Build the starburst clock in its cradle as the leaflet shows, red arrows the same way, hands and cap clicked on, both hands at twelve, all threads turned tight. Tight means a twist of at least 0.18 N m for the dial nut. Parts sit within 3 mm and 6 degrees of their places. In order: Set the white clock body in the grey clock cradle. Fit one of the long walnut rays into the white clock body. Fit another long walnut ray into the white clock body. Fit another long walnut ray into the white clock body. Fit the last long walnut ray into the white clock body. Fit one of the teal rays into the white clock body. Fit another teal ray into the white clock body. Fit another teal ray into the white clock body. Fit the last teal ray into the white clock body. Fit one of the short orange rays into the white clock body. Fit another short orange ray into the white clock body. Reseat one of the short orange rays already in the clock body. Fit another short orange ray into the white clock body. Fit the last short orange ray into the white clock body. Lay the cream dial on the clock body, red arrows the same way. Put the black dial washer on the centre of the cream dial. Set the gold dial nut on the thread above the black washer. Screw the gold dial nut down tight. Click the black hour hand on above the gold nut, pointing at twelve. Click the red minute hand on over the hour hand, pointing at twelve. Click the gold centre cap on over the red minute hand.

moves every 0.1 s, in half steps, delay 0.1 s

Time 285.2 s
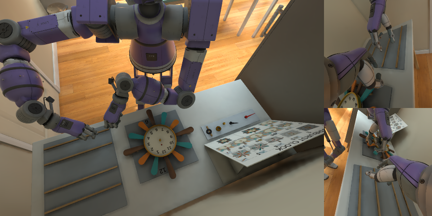C562 R418674310502600493599497485039t567568603i527624614m506620625r486568616e370599378 L452674324501600493553505585010t517471606i517435607m507457574r490460566e533658352

Rt492523479i500507493m499512492r498547484
Rt496508493m499498502r500512491
Rt500495506i501491509m500473517r501489508
Rt492487515i502484513m500420511r503442516
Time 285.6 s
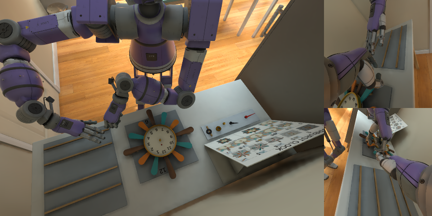C562 R418674310502600493599497485026t561601575i527638602m504646610r483638604e370599378 L452674324501600493553505585010t517471606i517435607m507457574r490460566e533658352

Rt481482518i502478515m501397472r506404488
Rt474484513i502484510m501422444r506415448
Rt477492505m501470449r504458441
Rt487495500m500497477
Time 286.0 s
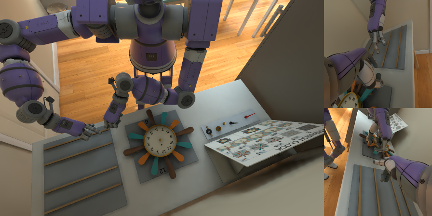C562 R417674310502600493599497485000t544584596i529617618m505539580r489537580e370599378 L452674324501600493553505585010t517471606i517435607m507457574r490460566e533658352

Rt493494496i499494503m500500493
Ri499494503m500501495r500500496 Lt500501500i500498500
Rt500497500 L518502499499496498500t499508500i499493500
Rt499497500 L545506498498490496500t499510500i499491500
